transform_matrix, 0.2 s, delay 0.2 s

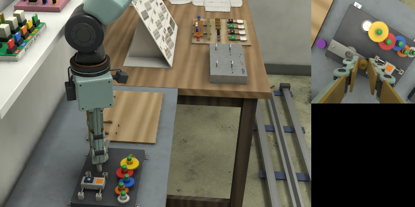R 782 36 80, 1 0 -100, -37 93 -1, 22. Base. Camera 542 870 759, 9 -84 -53, -99 -10 0
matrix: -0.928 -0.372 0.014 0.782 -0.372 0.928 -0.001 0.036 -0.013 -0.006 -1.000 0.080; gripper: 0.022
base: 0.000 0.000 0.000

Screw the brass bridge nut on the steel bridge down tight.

matrix: -0.592 -0.806 0.016 0.782 -0.806 0.592 -0.002 0.036 -0.008 -0.014 -1.000 0.082; gripper: 0.034
